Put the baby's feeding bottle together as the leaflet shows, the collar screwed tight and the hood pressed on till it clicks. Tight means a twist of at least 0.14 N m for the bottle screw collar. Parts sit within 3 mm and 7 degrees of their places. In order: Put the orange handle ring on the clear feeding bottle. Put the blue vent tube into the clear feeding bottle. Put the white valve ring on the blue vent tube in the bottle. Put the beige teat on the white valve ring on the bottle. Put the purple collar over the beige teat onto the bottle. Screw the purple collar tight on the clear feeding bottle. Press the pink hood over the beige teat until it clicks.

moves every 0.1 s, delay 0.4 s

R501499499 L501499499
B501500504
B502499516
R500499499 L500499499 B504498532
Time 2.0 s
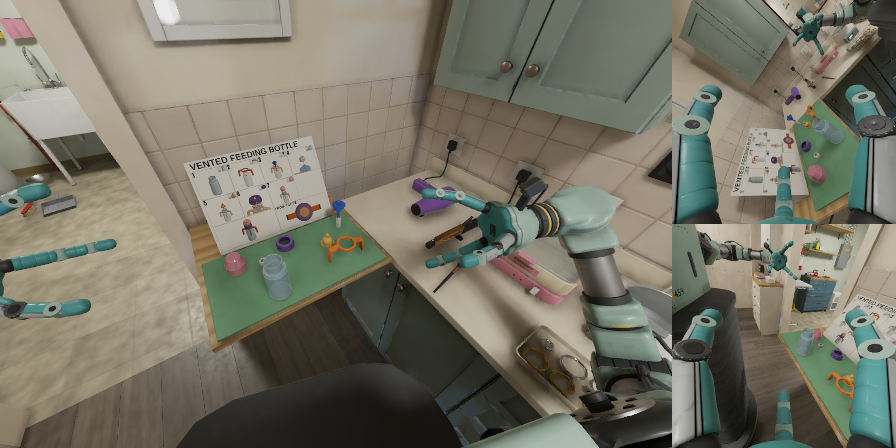C541 R545570323402514488494539592142t500418647i571541647m429541647e619606279 L413556305588507547541537417142t500582647i571459647m429459647e356554207

B506497548
B508497560
B509496570
B509496576
B510496578
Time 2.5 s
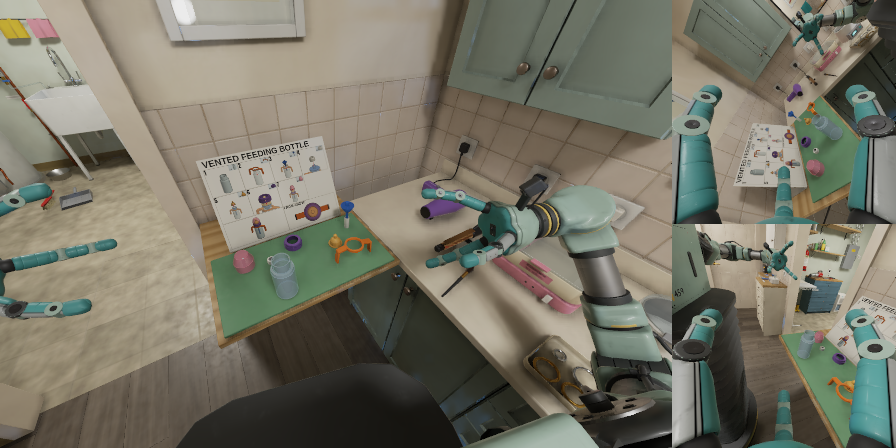C541 R545570324402514488494539592142t500418647i571541647m429541647e620606277 L413556305588507547541537417142t500582647i571459647m429459647e356554209

B509496575
B509496568
B507497558
B506498545
B503498529
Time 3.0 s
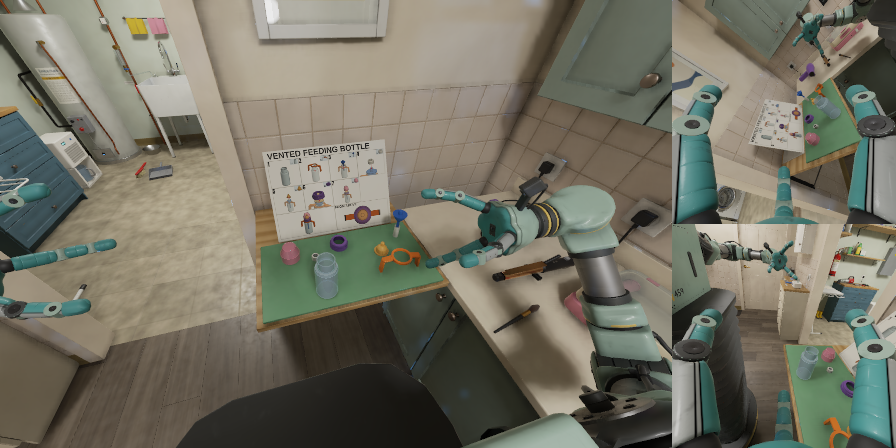C541 R545570323402514488494539592142t500418647i571541647m429541647e620606275 L413556305588507547541537417142t500582647i571459647m429459647e356554210

hold
hold
hold
hold
hold
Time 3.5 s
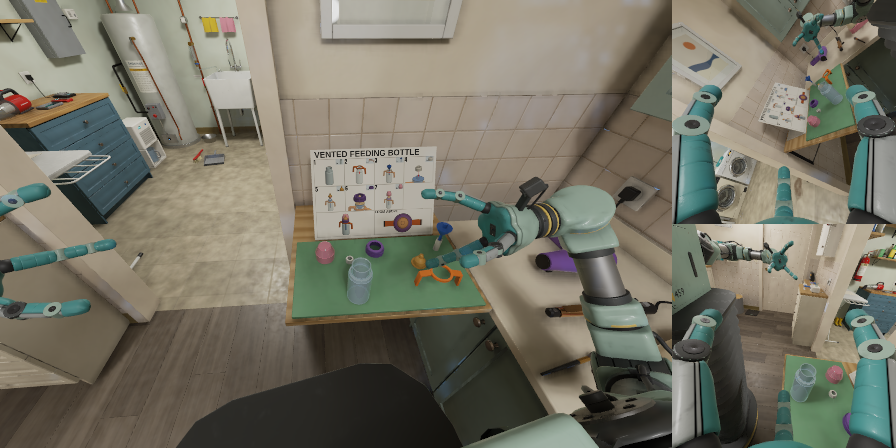C541 R545570323402514488494539592142t500418647i571541647m429541647e619606278 L413557305588507547542537417142t500582647i571459647m429459647e356554207

hold
hold
hold
R501500500500501499500t500501500i499500500m501500500
R504509507500503495500t500509500i492496500m508496500
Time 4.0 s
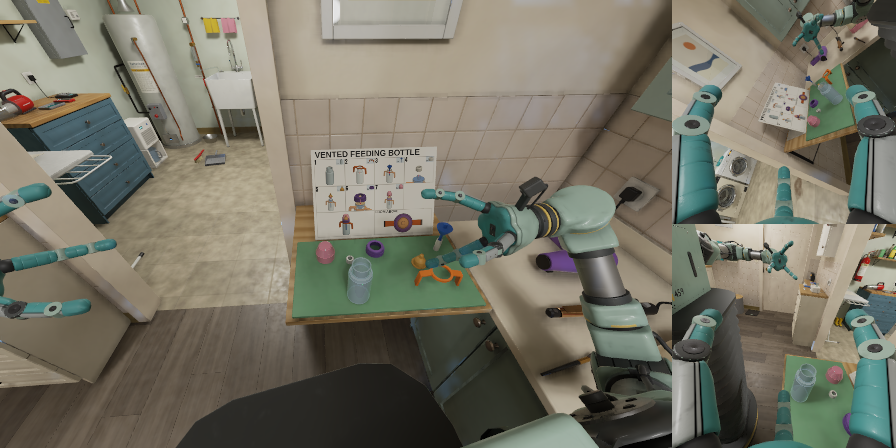C541 R545570323402514488494539592142t500418647i571541647m429541647e619606279 L413556305588507547541537417142t500582647i571459647m429459647e356554207

R508519515499506490500t500512500i490494500m510494500
R512531524499510485500t500511500i491494500m509494500
R515537529499512482500t500508499i491495499m509495499
R516540530499513480500t500506500i491495500m509495500
R517537528499514479500t500505500i491495500m509495500
R516533523499514478500t500506500i490494500m510494500
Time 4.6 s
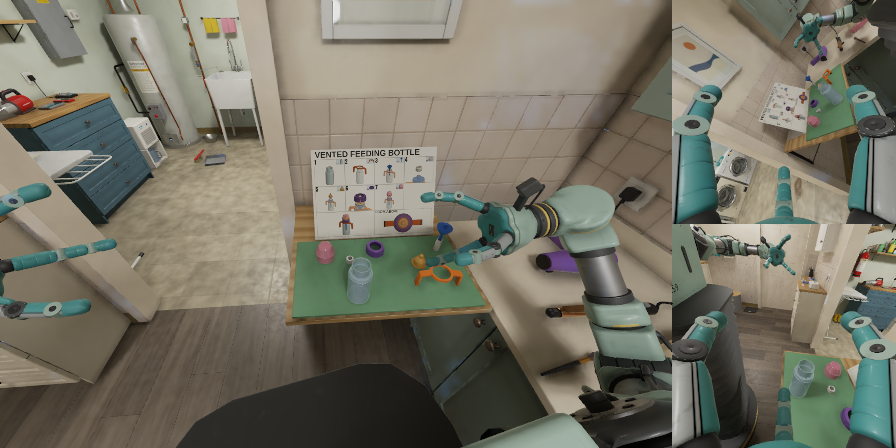C541 R546572325402518490498539592132t500426647i564537647m436537647e620605278 L413556305588507547541537417142t500582647i571459647m429459647e356554207

R515528519499515478500t500507500i490494500m510494500
R514524514499514478500t500508500i491495500m509495500
R514522511499514478500t500508500i496498500m504498500
R513519508499514479500t500508500i497498500m503498500e510479500
R513517506499514479500t500508500e509479501
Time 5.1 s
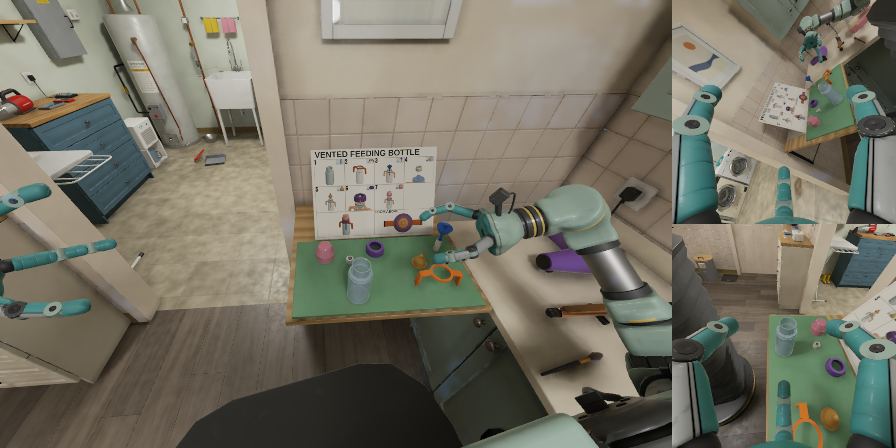C541 R552588337410543506524538589104t500437647i551529647m449529647e626597276 L413556305588507547541537417142t500582647i571459647m429459647e356554207

R513515504499514479500t500502500i491494499m509494499e509478502
R513514503499514478500t500502500i499500500m501500500e509473506
R512513501499514478500t500506499i493496499m507496499
R512512500499514478500t500502500i503502500m497502500
R512512500499514479500i503502500m497502500
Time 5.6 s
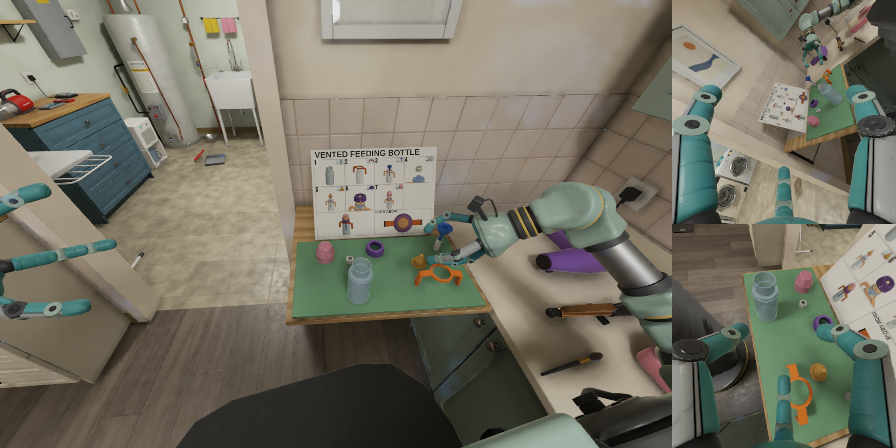C541 R558598343429568521551528581083t500449647i542524647m458524647e631588275 L413556305588507547541537417142t500582647i571459647m429459647e356554207

R512511500499514479500
R512512500499514479500
R512512500499514479500
R512512500499514479500
R511511500499513481500
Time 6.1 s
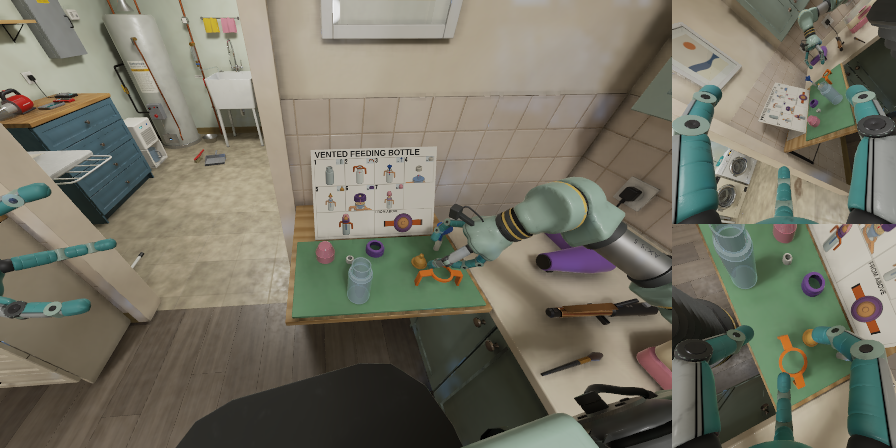C541 R564604344458585531572510569076t500453647i539523646m461523646e635576278 L413556305588507547541537417142t500582647i571459647m429459647e356554207

R509509500499511483500
R507506499499509487500
R505504499500506491500
R504502499500504494500
hold
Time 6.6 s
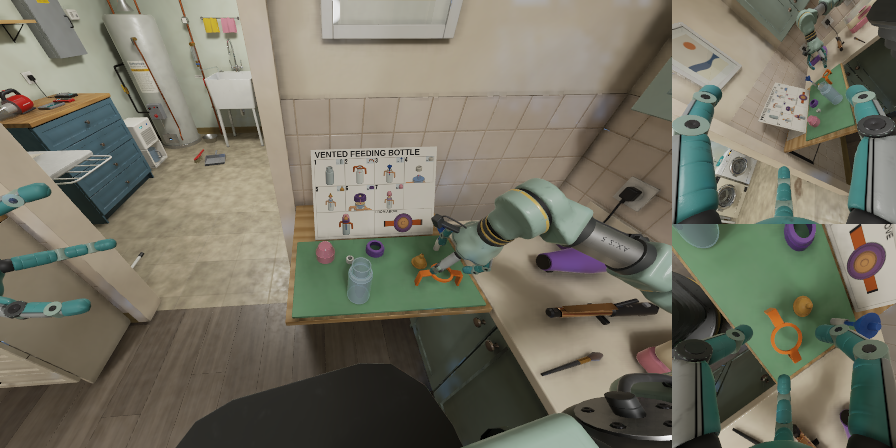C541 R569610345487593534583491555080t500452647i541524647m459524647e632572287 L413556305588507547541537417142t500582647i571459647m429459647e356554207

hold
hold
hold
hold
hold
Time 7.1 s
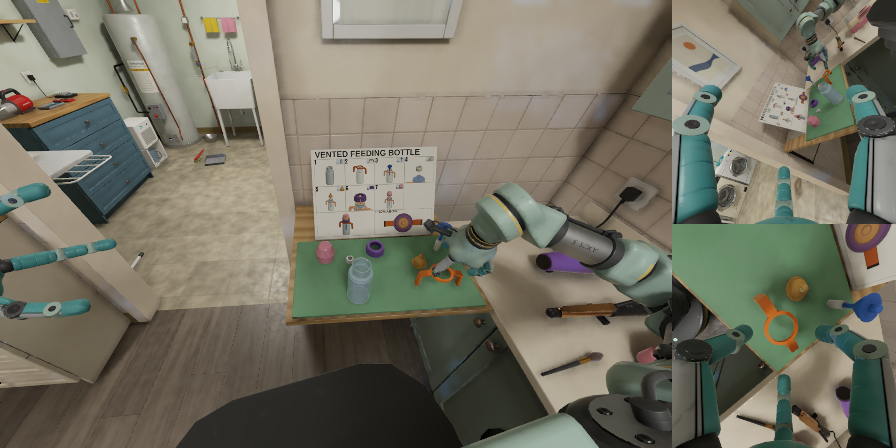C541 R572612345506594534586478546080t500452647i541524646m459524647e629573293 L413556305588507547541537417142t500582647i571459647m429459647e356554207

R501499498
hold
R501498498
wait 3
R501503502496500500500
R501507504492500501500
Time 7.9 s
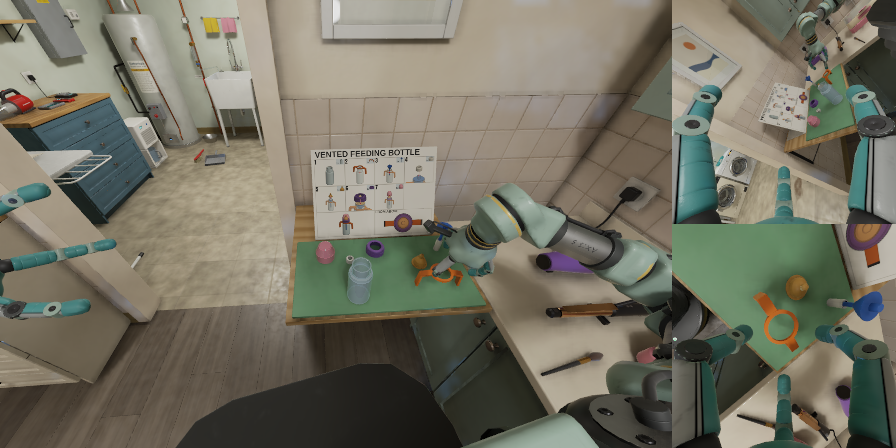C541 R572612345507594534586477546080t500452647i541524646m459524647e629573293 L413556305588507547541537417142t500582647i571459647m429459647e356554207

R501512507489500502500
R501514507487500503500
R501514508487500503500e491503512
R501514508486499503500e491500513
R501514508486499503500
R502515508487499502500
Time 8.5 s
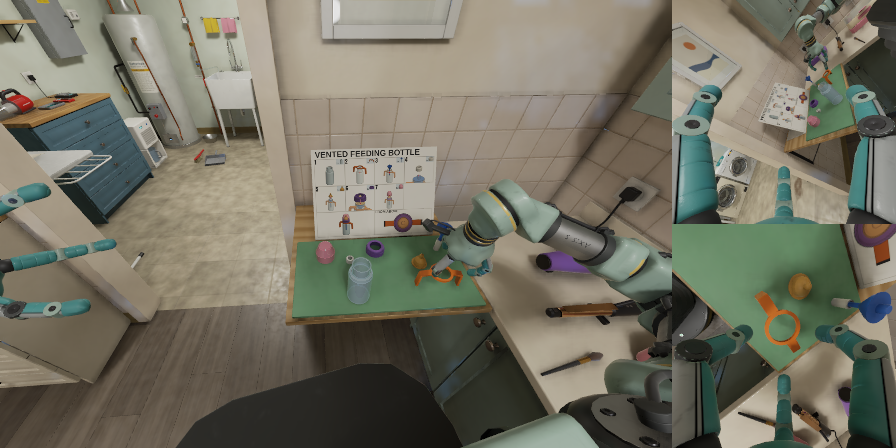C541 R572614346506596528586481548080t500452647i541524646m459524647e627574295 L413556305588507547541537417142t500582647i571459647m429459647e356554207

R502517507489500502500
R501518505491500502500
R501518503494500501500
R501517501
R501512499
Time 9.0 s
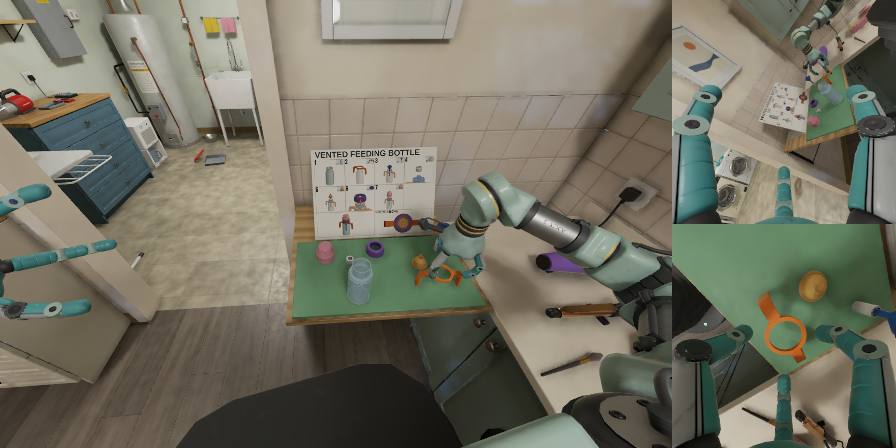C541 R572620349502599510586493551080t500452647i541524646m459524647e624575299 L413557305588507547541537417142t500582647i571459647m429459647e356554207

R501506499
hold
hold
hold
Rt500508500i493496500m507496500
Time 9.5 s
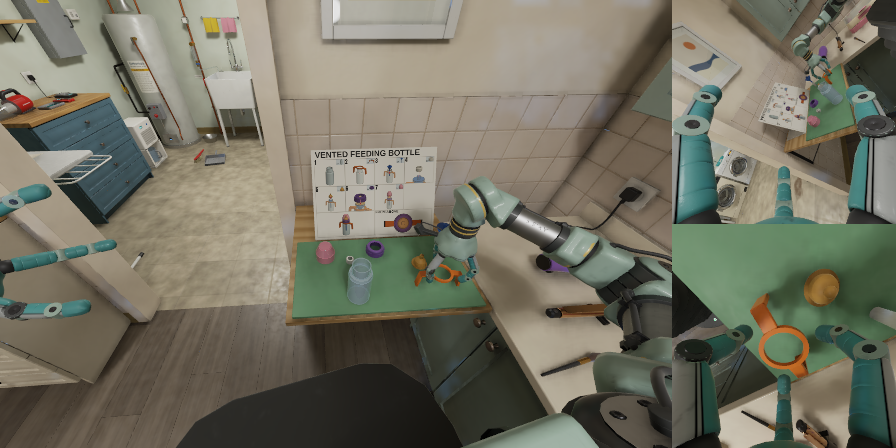C541 R572628350501600500586500551080t500452647i541524646m459524647e621578301 L413557305588507547541537417142t500582647i571459647m429459647e356554206

Rt500512500i490494500m510494500
Rt500512500i490494500m510494500
Rt500512500i490494500m510494500
Rt500503499i497498499m503498499
Rt500506498i492495498m508495498
Rt500511496i485491495m514492495
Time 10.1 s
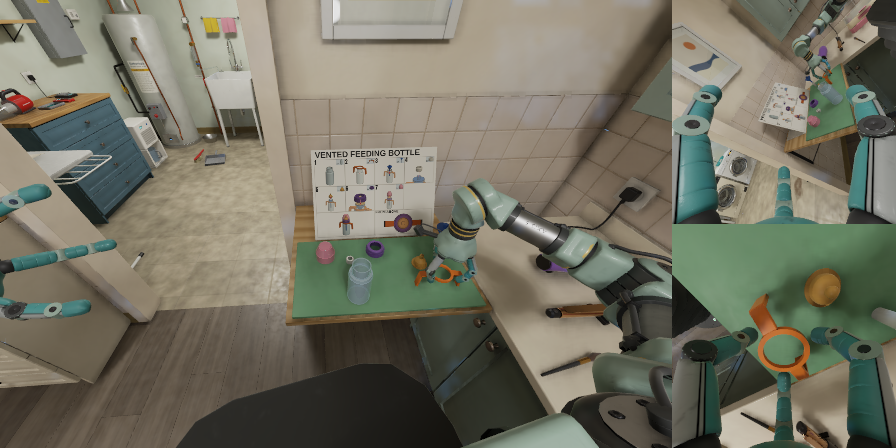C541 R572629350501600500586499551064t500461647i535520647m465520647e621578301 L413557305588507547541537417142t500582647i571459647m429459647e356554206

Rt500513496i483490494m516491494
R500490499
R500475499500498500500
R500456499500496500500m515492495
R499441499500492500500
R495433498500490501500
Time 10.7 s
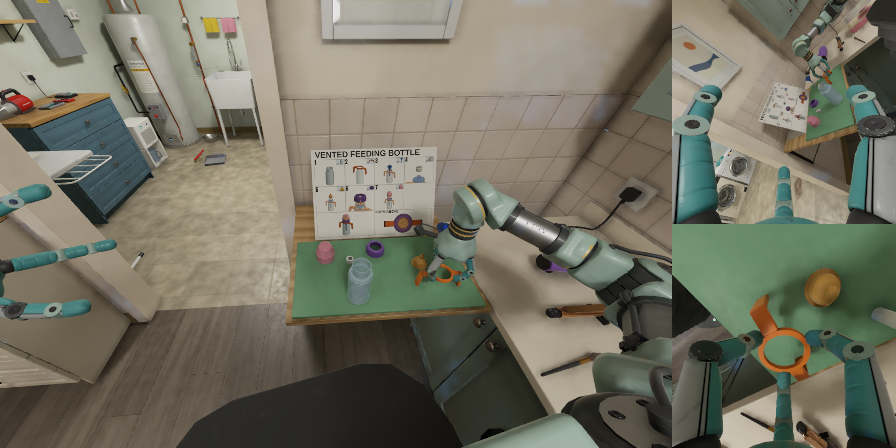C541 R572629350501600500586499551054t500466646i531518646m469517646e621578301 L413557305588507547541537417142t500582647i571459647m429459647e356554206

R487431497500488501500e493457519
R476434495499487500500e490453522
R465440493499487500500e482454527
R454450491500487500500e475460531
R444460490500487500500e466468533
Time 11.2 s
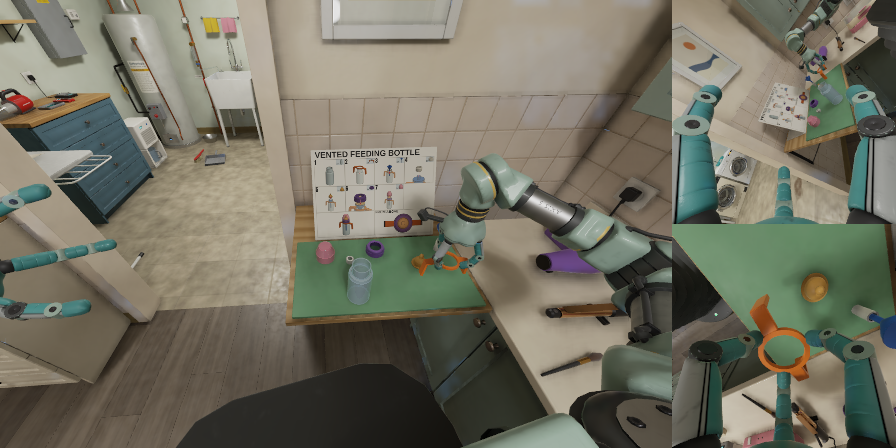C541 R572615350501600500583499555054t500466646i531517646m470517646e622570304 L413557305588507547541537417142t500582647i571459647m429459647e356554206

R437472489500487500500
R433483489500486500500
R431493488500487500500
R430501488500486500500
R434513488500486501500
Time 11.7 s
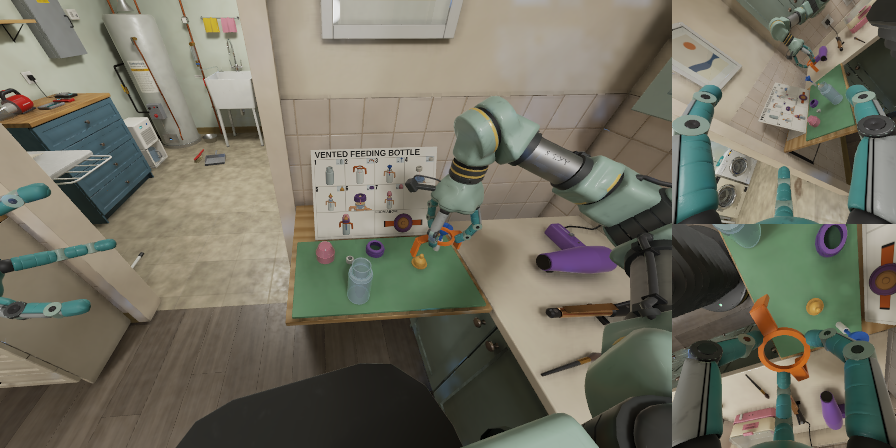C541 R558590348500600500571500571054t500466646i531517646m470517646e615553314 L413556305588507547541537417142t500582647i571459647m429459647e356554206

R441526490500486501500
R453537491500487501500
R467543494500488501500
R481540495500491501500
R490532497500494501500
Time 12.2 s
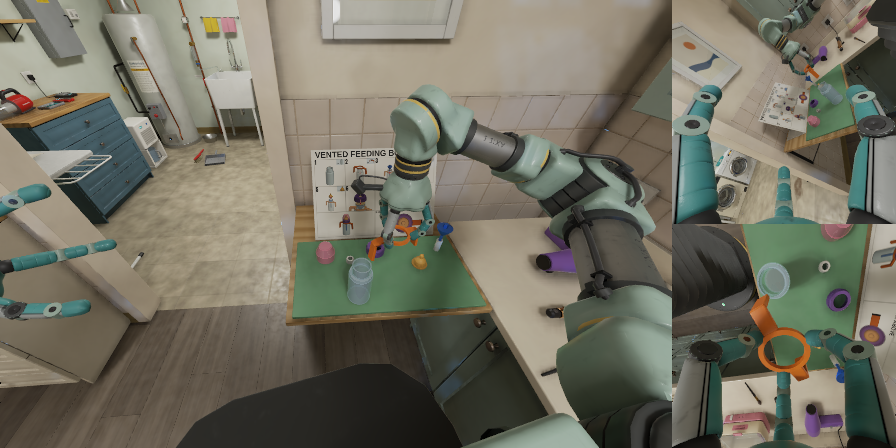C541 R530587344501600500556499583054t500466646i531517646m470517646e595549328 L413557305588507547541537417142t500582647i571459647m429459647e357554206

R496520498500496501500
R498511499
hold
R500501499
hold
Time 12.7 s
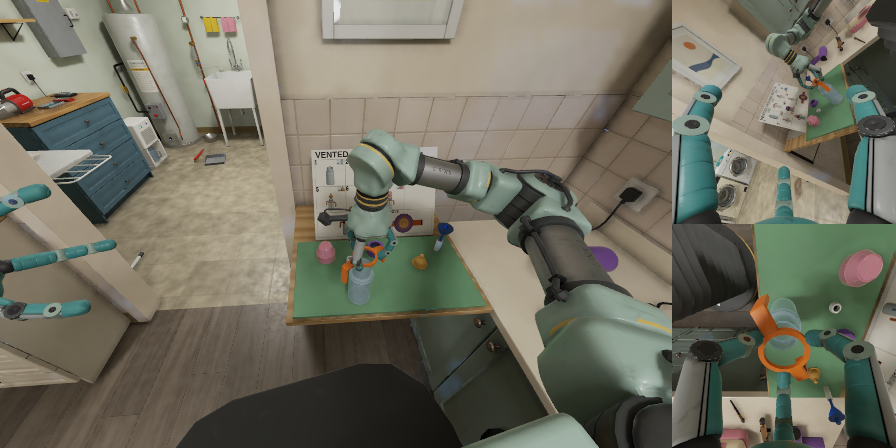C541 R517601342501600500543500590054t500466646i531517646m470517646e585559333 L413557305588507547541537417142t500582647i571459647m429459647e357554206

hold
hold
hold
hold
Rm516493495
hold
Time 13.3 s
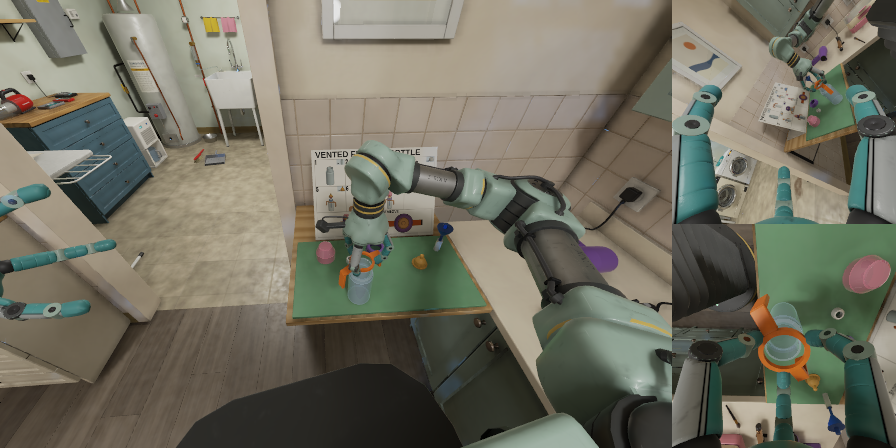C541 R515606341500600500541500591054t500466646i531517646m470517646e584561333 L413557305588507547541537417142t500582647i571459647m429459647e357554206

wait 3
R502499499
hold
hold
R502500499
R502502499501500499500
R503504499
R503506499
R502506499
R502507499
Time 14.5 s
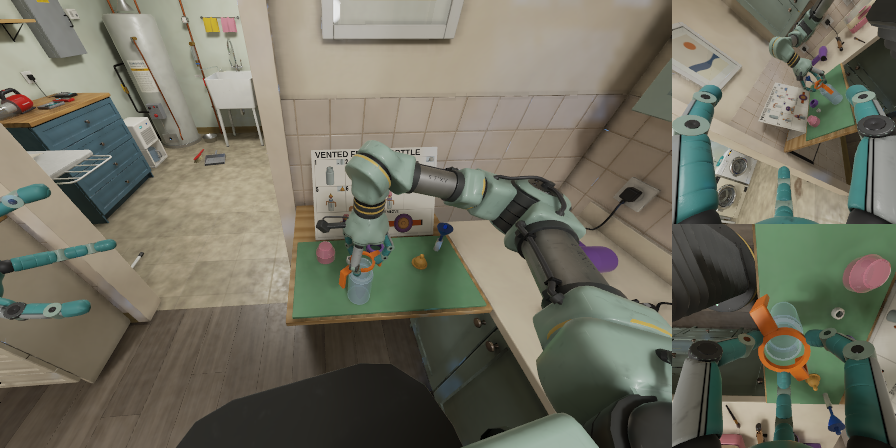C541 R516606341500600500541500591054t500466646i531517646m470517646e584561333 L413557305588507547541537417142t500582647i571459647m429459647e357554206

R502506499
R502507499
R501498499
hold
hold
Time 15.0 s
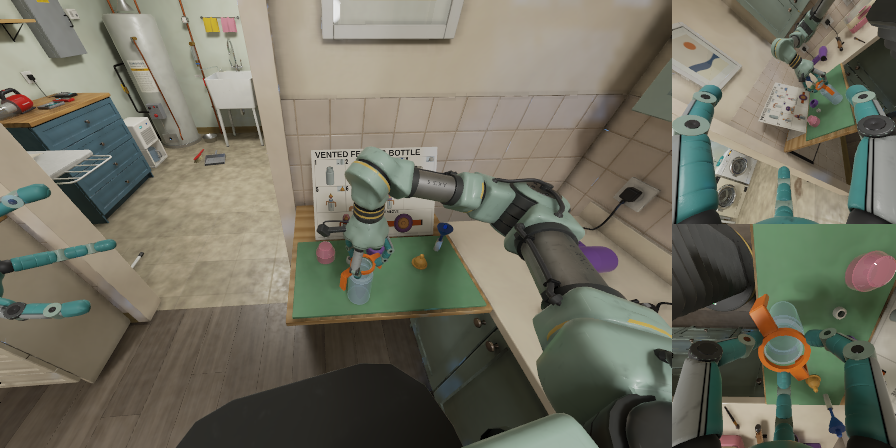C541 R516608341501600501541499591054t500466646i531517646m470518646e584562332 L413557305588507547541537417142t500582647i571459647m429459647e357554206

R501497499
hold
hold
R502497499
R502496499
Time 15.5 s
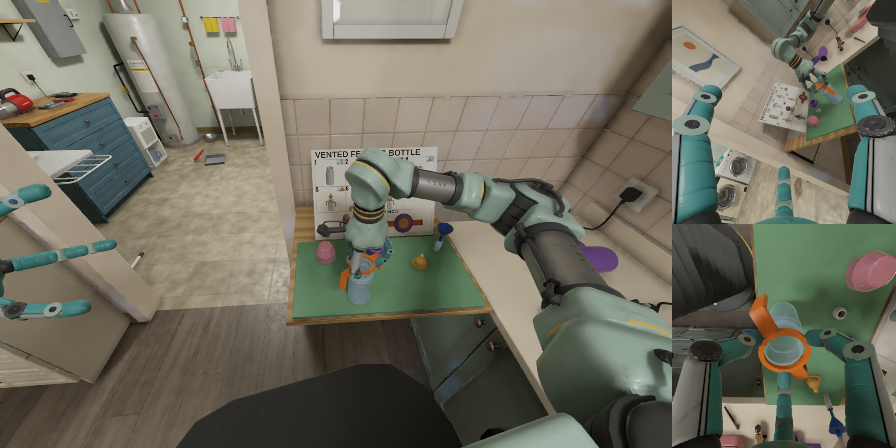C541 R516608341501600500541499591054t500466646i531518646m470518646e584562332 L413557305588507547541537417142t500582647i571459647m429459647e357554206

Ri483492494
R501496499
hold
hold
hold
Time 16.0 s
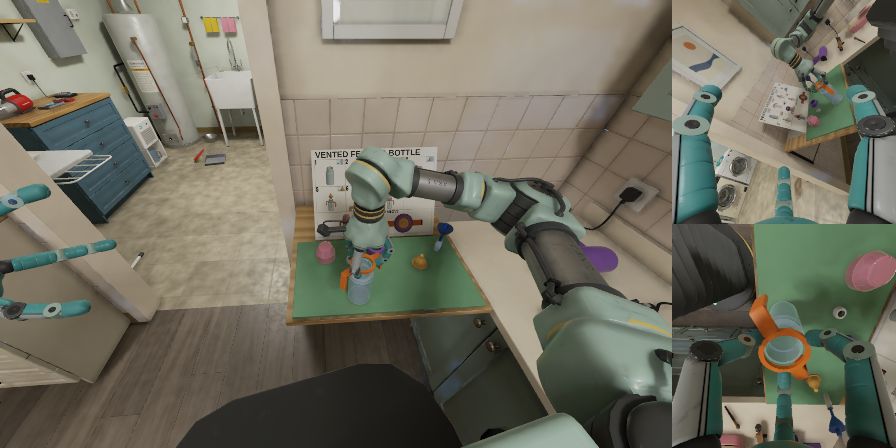C541 R516608341501600501541499591054t500466646i531518646m470518646e584562332 L413557305588507547541537417142t500582647i571459647m429459647e357554206

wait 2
R501501499501500500500
R501503498502500500500
R501505498502500501500
R501506498502500501500
R501506498
R501506499
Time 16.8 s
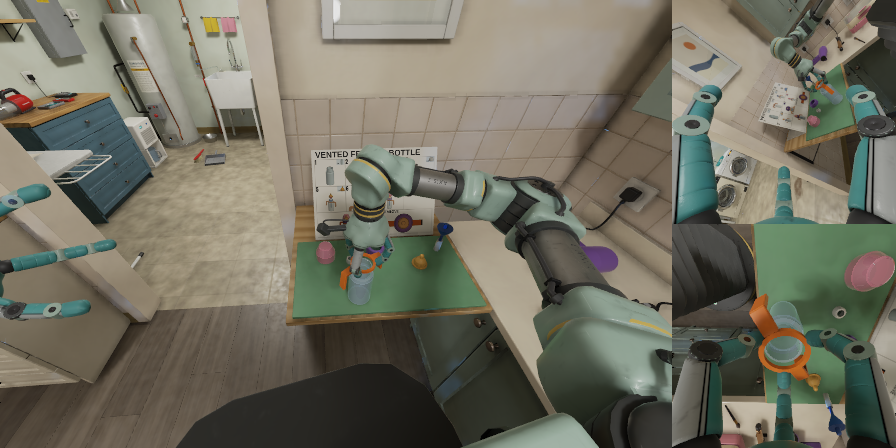C541 R516607341501600501541499591054t500466646i531518646m470518646e584561332 L413557305588507547541537417142t500582647i571459647m429459647e357554206

R501506499501500500500
R501506499
R501506499
R502506499
R502506499
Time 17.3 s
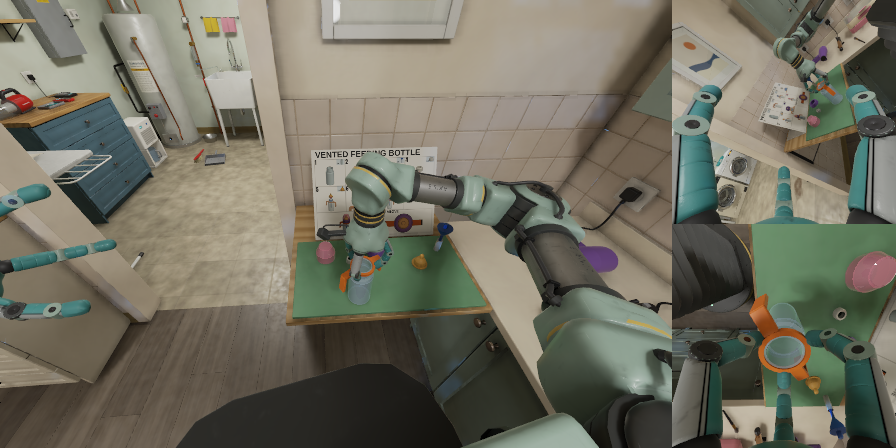C541 R516610341500600503541497591054t500466646i531518646m470518646e585563332 L413557305588507547541537417142t500582647i571459647m429459647e357554206

R502507499
R501507499
R501507499
R501505500
hold
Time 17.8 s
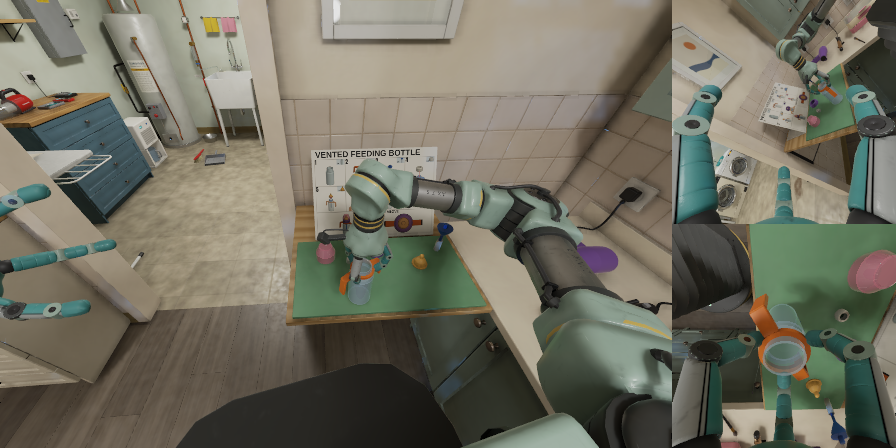C541 R516613341501600503541497591054t500466646i531518646m470518646e585565332 L413557305588507547541537417142t500582647i571459647m429459647e357554206

R501499499
hold
hold
hold
hold
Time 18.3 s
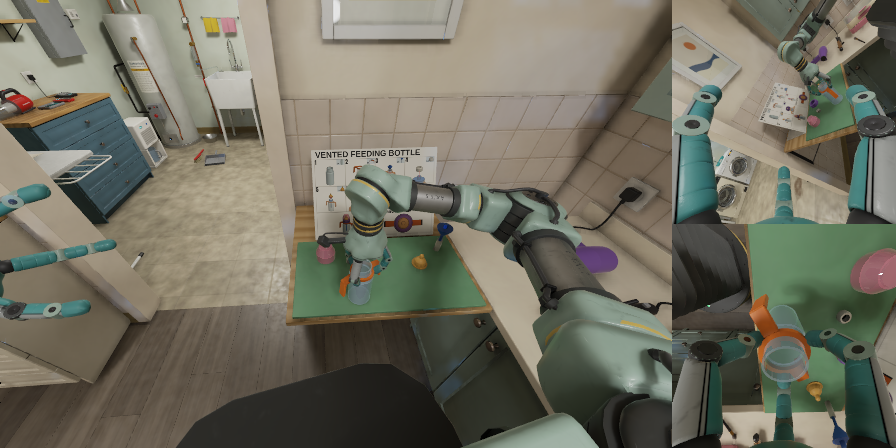C541 R516615341501600504541496591054t500466646i531518646m470518646e585566332 L413557305588507547541537417142t500582647i571459647m429459647e357554206

hold
Rt500507498i489495497m510496497
R501499500500501500500t500501500i498499500m502499500
Rt500499500i501500500m499500500
R502497500t500497500i502501500m498501500
R504484500500501501500t500497500i503502500m497502500
R508470502501502501500t500494500i505503500m495503500
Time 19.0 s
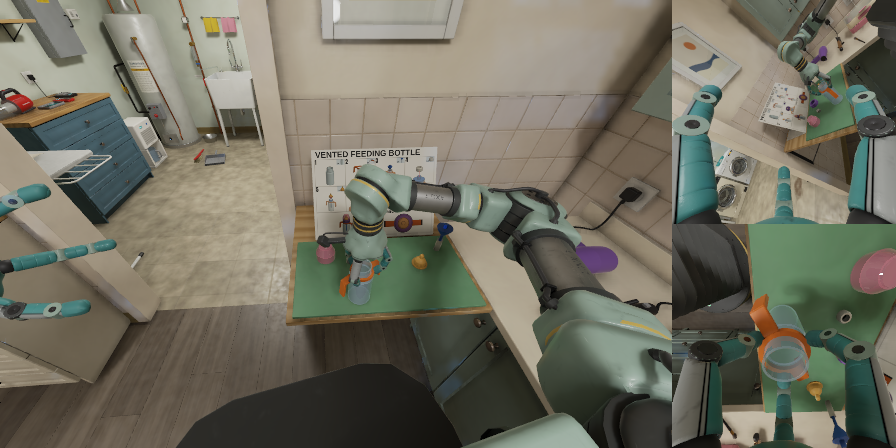C541 R516615341501600504541496591054t500466646i531518646m469518646e585566332 L413557305588507547541537417142t500582647i571459647m429459647e357554206

R517460508503508502500t500492500i507504500m493504500
R528459513504515502500t500493500
R537463518505521503500
R542468521506523503500
R544474522506524503500e532490483
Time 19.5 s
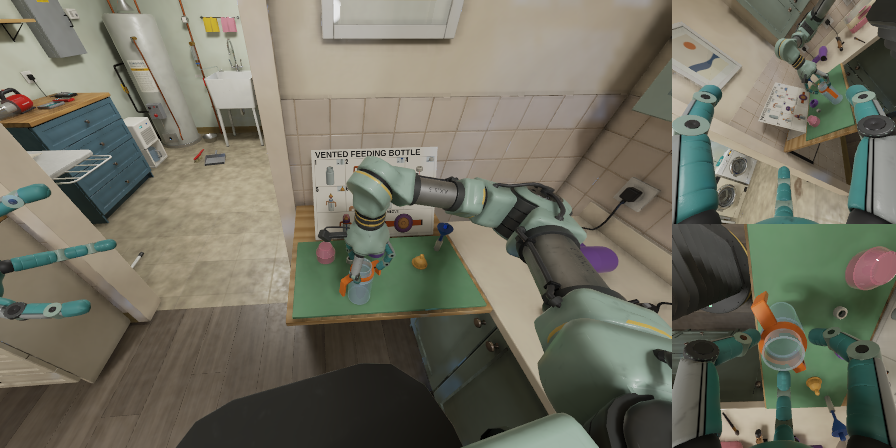C541 R517610341500600504543496590065t500460646i535521646m465520646e586564332 L413557305588507547541537417142t500582647i571459647m429459647e357554206

R544479524507524503500e531494482
R545485524506523503500e530498481
R546491524507523503500e529501480
R548496524506523503500
R548500525507524503500
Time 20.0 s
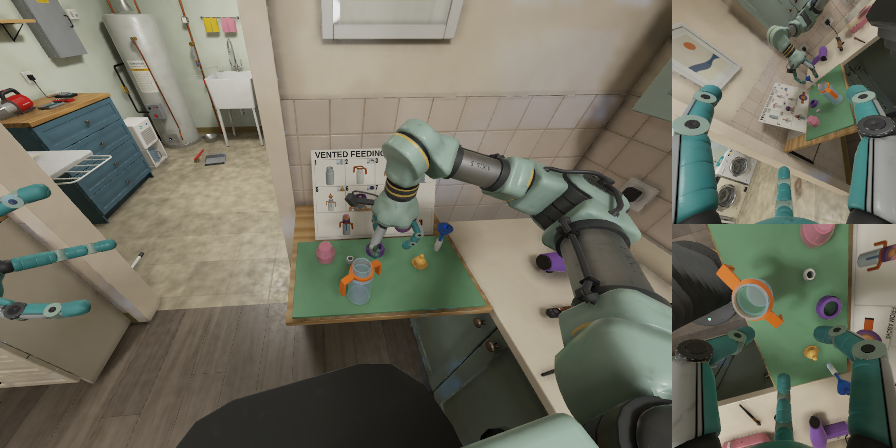C541 R531596350499599512567492574075t500455646i540523646m461523646e597555327 L413557305588507547541537417142t500582647i571459647m429459647e357554206

R549502526507524503500
R549505526507524503500
R549505526506524503500
R549506526506523503500
R548505526507523503500
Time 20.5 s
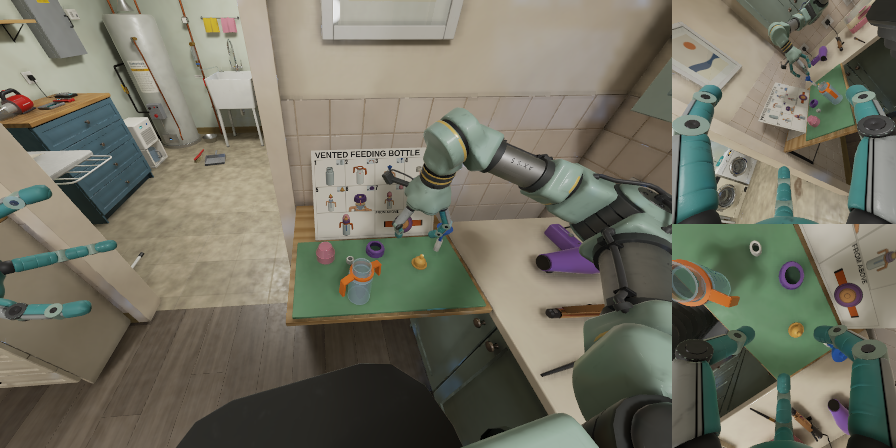C541 R549594360499598521587491548075t500455646i540523646m461523646e609556319 L413557305588507547541537417142t500582647i571459647m429459647e356554206

R547506525507522503500
R542505522506520503500
R536504518505517502500
R526502513504513501500
R518501509503509501500
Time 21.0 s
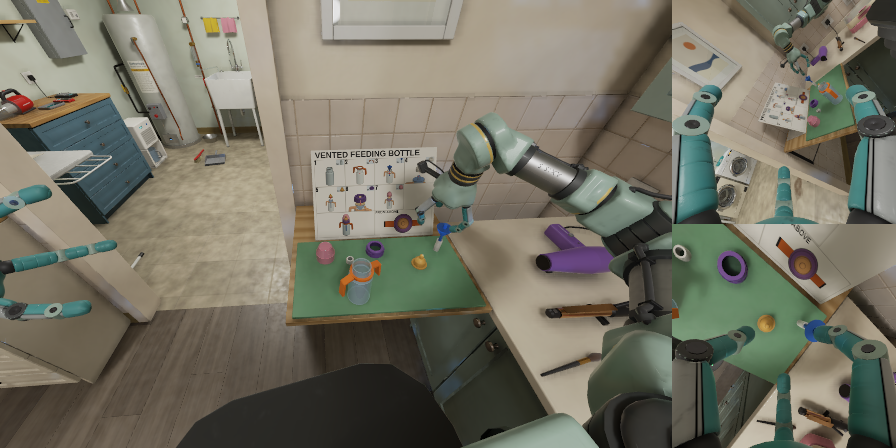C541 R569597371503596528598492516075t500455646i540523646m461523646e618558311 L413557305588507547541537417142t500582647i571459647m429459647e356554206

R510500505
R505500502501503500500
hold
hold
hold
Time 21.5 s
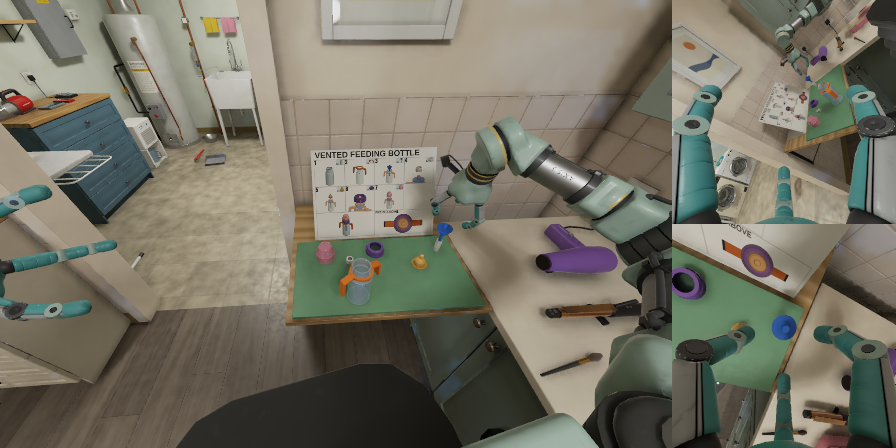C541 R581598378507594533600494495075t500455646i540523646m461523646e621559307 L413557305588507547541537417142t500582647i571459647m429459647e356554206

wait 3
R499498498
hold
hold
R500499499
hold
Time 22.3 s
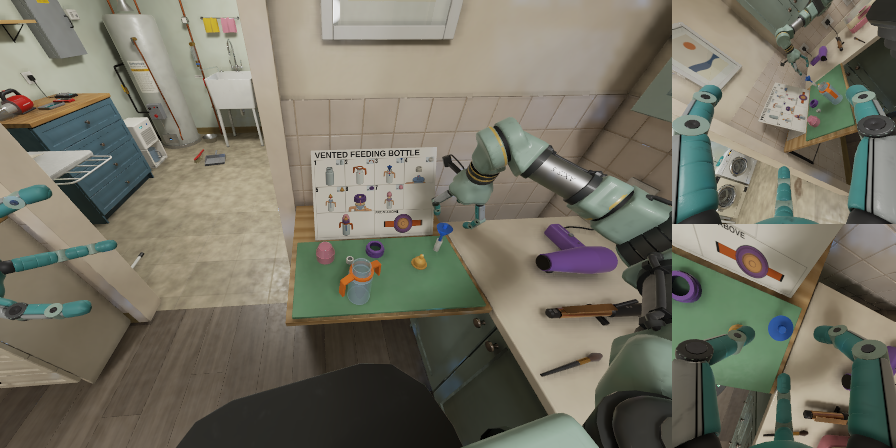C541 R582599379508594533600494494075t500455646i540523646m461523646e621560307 L413557305588507547541537417142t500582647i571459647m429459647e356554206

hold
R501503502496500501500t500508500i493496500m507496500
R502507504493499502500t500512500i490494500m510494500
R502511506489499503500t500512500i490494500m510494500
R502512507488499503500t500511500i490494500m510494500
R502513508487500503500t500511500i490494500m510494500
R502513508486500503500t500501500i499499500m501500500
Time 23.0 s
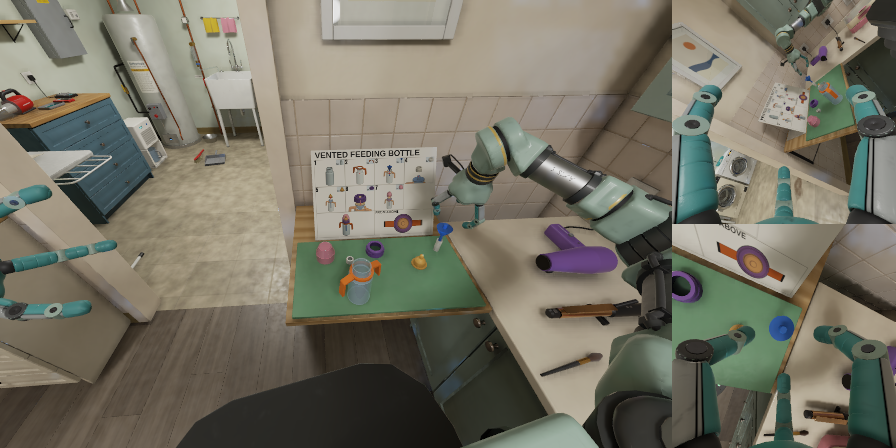C541 R581599379508594533600494494073t500456646i539523646m461522646e621560307 L413557305588507547541537417142t500582647i571459647m429459647e356554206

R502514508486500503500t500505499i493496498m507496498
R502514507487500503500t500503500i496498500m504498500
R502516506489500502500t500506499i494496498m506496498
R502518505491500502500t500501501i500500501m500500501
R501518503494500501500t500502499i497498499m503499499
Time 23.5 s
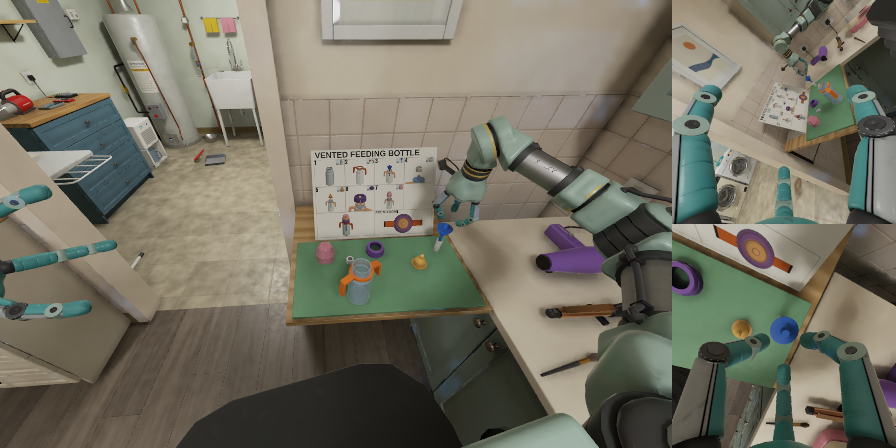C541 R582604381504598518600497495040t500473646i525515647m475514646e616560312 L413557305588507547541537417142t500582647i571459647m429459647e356554206

R501517501t500506498i492495497m508496497
Rt500501500i499499500m501499500
R501505499t500504499i495497499m505497499
Rt500496502i504503503m495503503
Rm496502502
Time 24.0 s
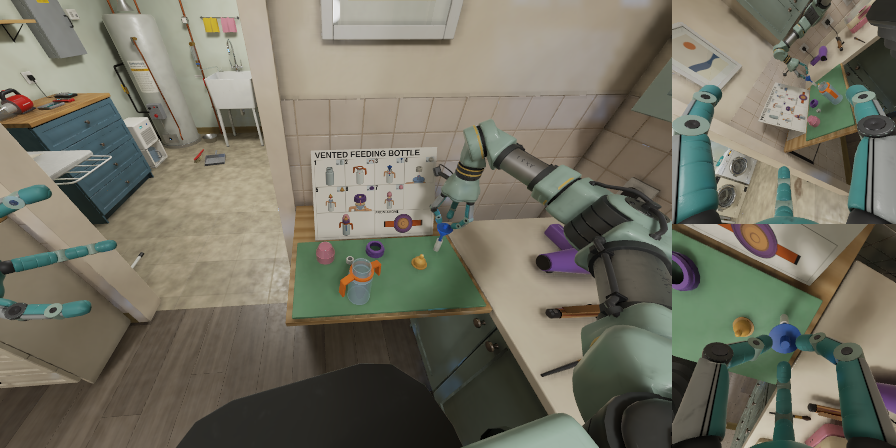C541 R582610384500600502600500495032t500476646i521512646m479512645e609561318 L413557305588507547541537417142t500582647i571459647m429459647e356554206

hold
hold
Rt500505500i496497500m504498500
Rm504498500
Rt500505500i495497500m504498500
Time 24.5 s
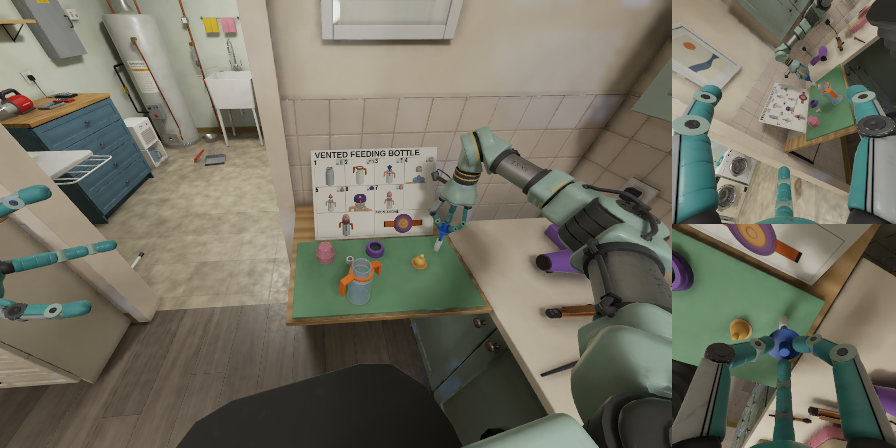C541 R583614384500600500600500495028t500478646i519511646m481511646e608562319 L413557304588507547541537417142t500582647i571459647m429459647e356554206

Rt500505500i495497500m504498500
Rt500505500i495497500m504498500
Rt500505500i495497500m504498500
Rt500505500i495497500m504497500
Rt500505500i495497500m504497500
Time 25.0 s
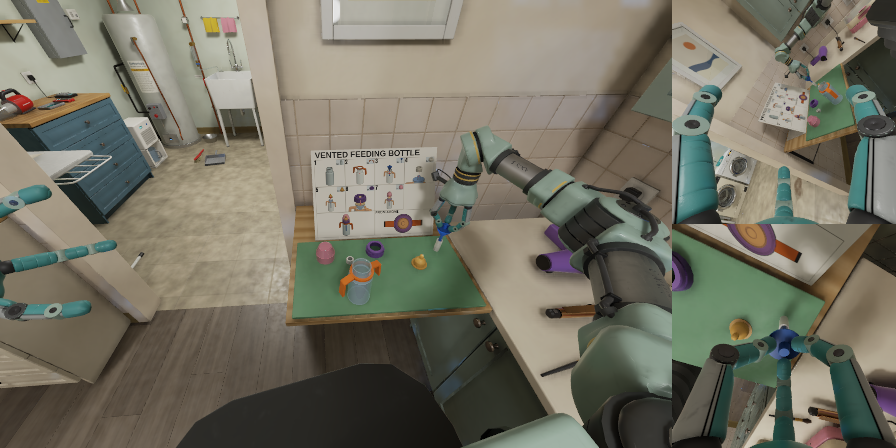C541 R583614384500600500600500495021t500482647i516509647m483510646e608562319 L413557305588507547541537417142t500582647i571459647m429459647e356554206

R500491499t500502499i497498498m502499499
R500476499t500505497i492495495m508496496e497492503
R500459498500501500500t500509494i487493491m513493492
R499444498500502500500t500511494i486492491m514492491
R490441492500505500500
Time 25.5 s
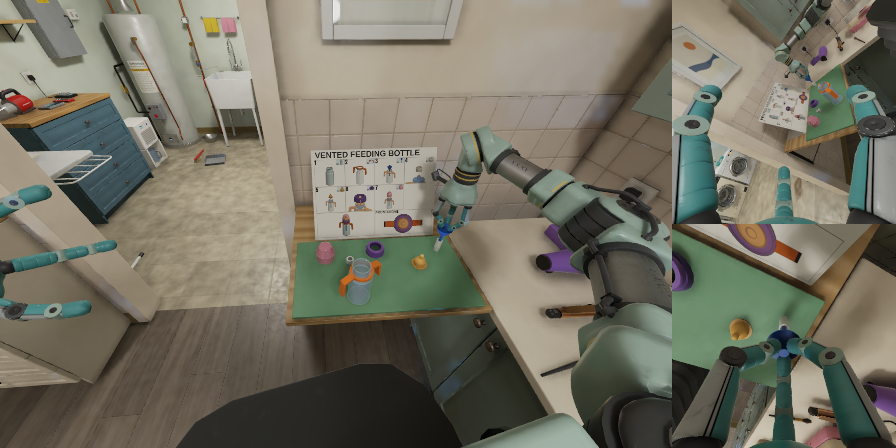C541 R583614384500600500600500495011t500487647i511506648m487508647e608562319 L413557305588507547541537417142t500582647i571459647m429459647e356554206

R474446482500508500500t500510495m513493492e497469502
R457457471500510500500i487493492e498473501
R447466464500511500500
R442471462500511501500
R441474461499511501500e488486508
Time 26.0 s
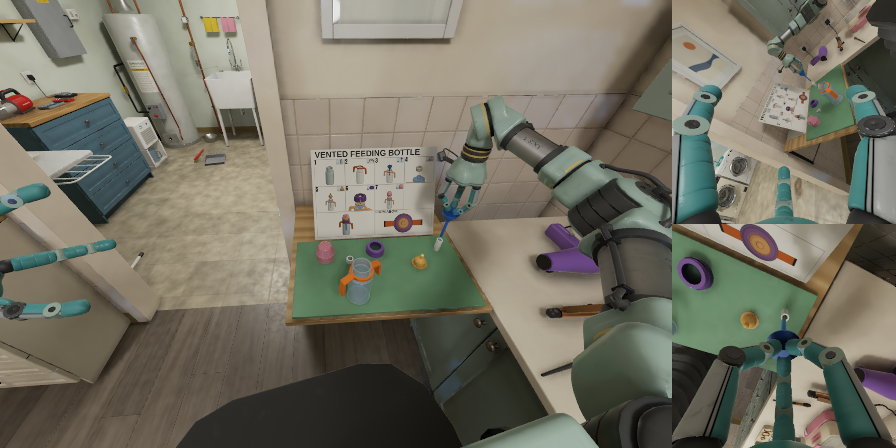C541 R581597383500600500600500492008t500488646i510505646m488507646e608554319 L413556305588507547541537417142t500582647i571459647m429459647e356554206

R440475461499511501500e483485511
R441475460499511500500e479482513
R440476460500511500500e475485515
R440477460500511500500
R440481460499511501500e467488518
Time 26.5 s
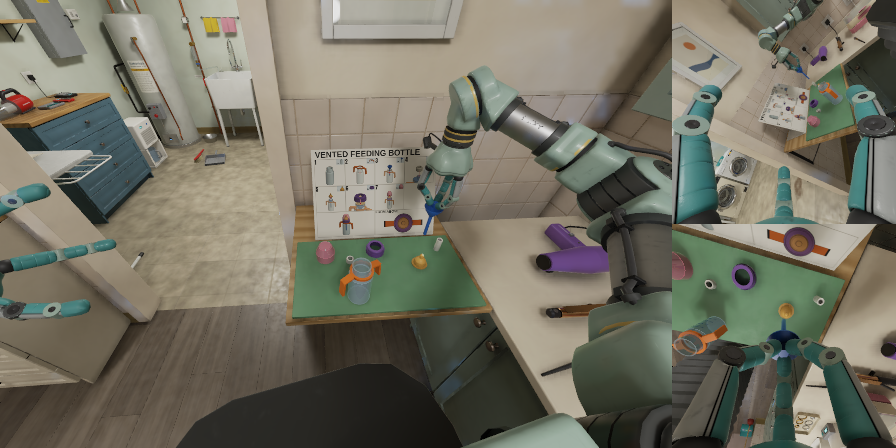C541 R560584370500600501597500478008t500488646i510505646m488507646e607546320 L413557305588507547541537417142t500582647i571459647m429459647e356554206

R439486460499511501500
R443495462499510501500
R449504466500509500500
R459509472500508500500
R471510480500506501500
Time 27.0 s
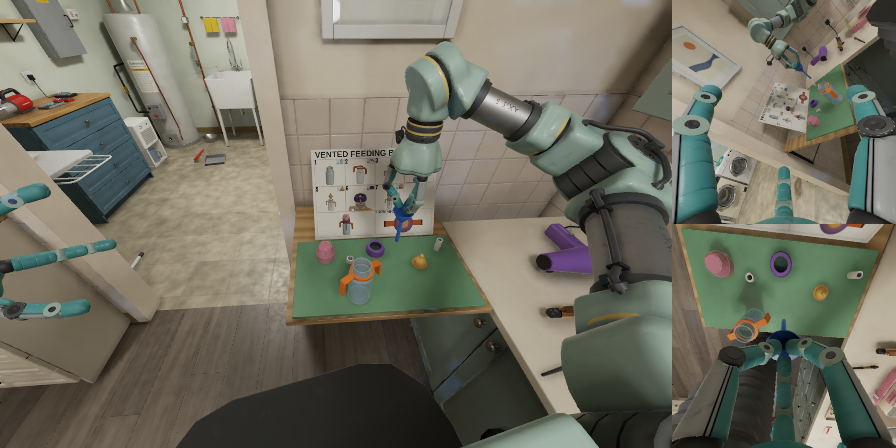C541 R538575356500600501593500464008t500488646i510505646m488507646e597540326 L413557305588507547541537417142t500582647i571459647m429459647e357554206

R483507487
R492504493499502501500e492502503
R497501496m512492493e496497501
hold
hold
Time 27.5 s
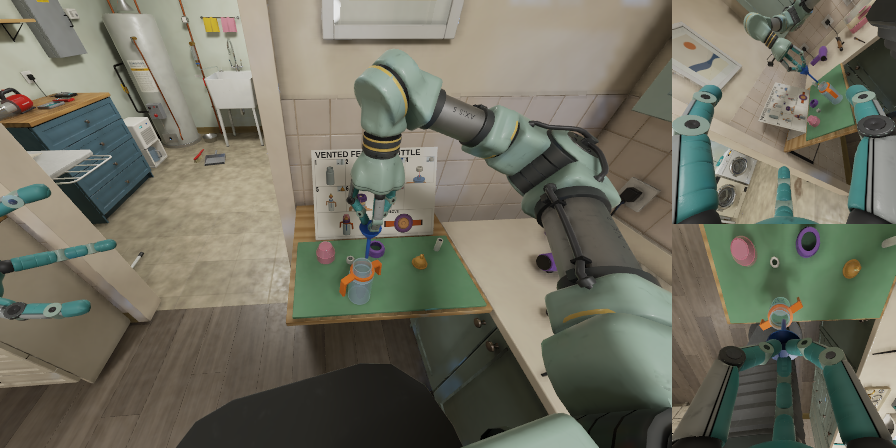C541 R517577342500600500588500453008t500488646i510505646m488507646e584541333 L413557305588507547541537417142t500582647i571459647m429459647e357554206

hold
hold
hold
hold
hold
hold
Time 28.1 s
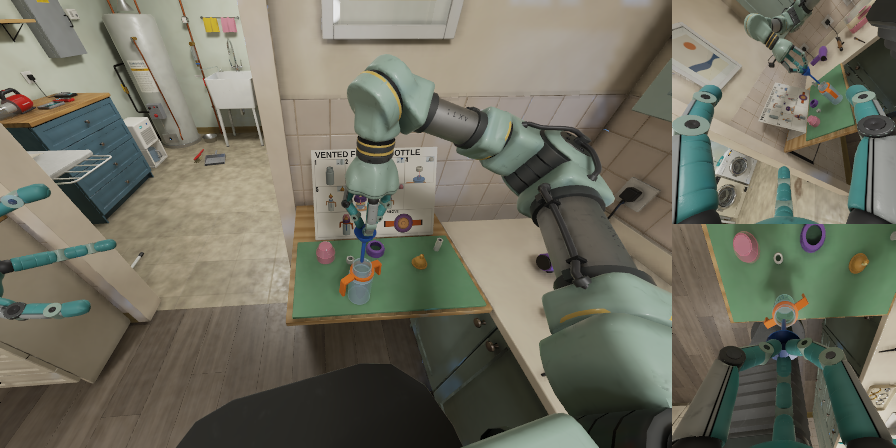C541 R515578341500600499587500452008t500488646i510505646m488507646e582541333 L413557305588507547541537417142t500582647i571459647m429459647e357554206

R502499499
R503499499
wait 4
R502513500501500500500
R502528500
R503543500
R502549500
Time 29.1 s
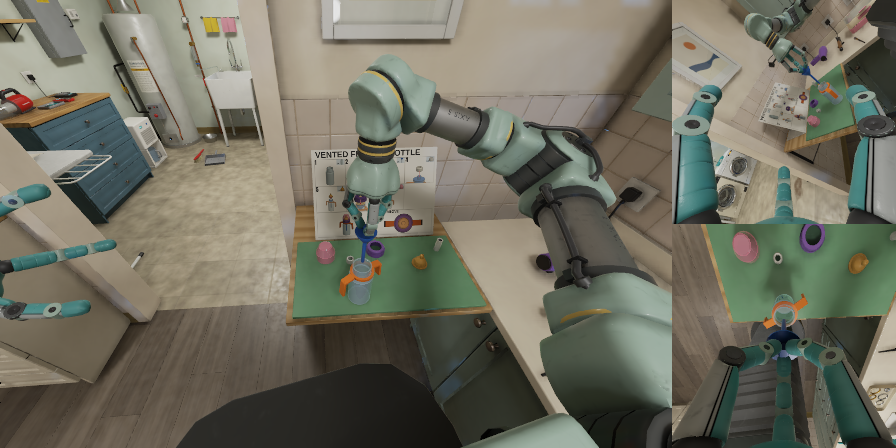C541 R516578341500600499588500452008t500488646i510505646m488507646e582541333 L413557305588507547541537417142t500582647i571459647m429459647e357554206

R502548500
R501543499
R501533499
R501525499
R501518499
